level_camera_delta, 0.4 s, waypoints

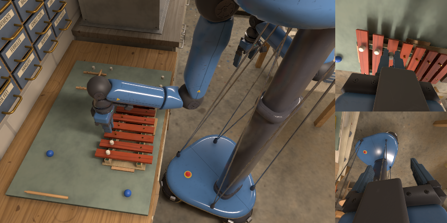R 413 803 962, 0 100 0, 83 0 56, 94. L -193 808 544, 0 100 0, 13 0 99, 15. Base. Camera 930, 3 79 61, 100 -4 0

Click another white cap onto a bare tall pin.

R500500500 L519505502500500499485 B500500500
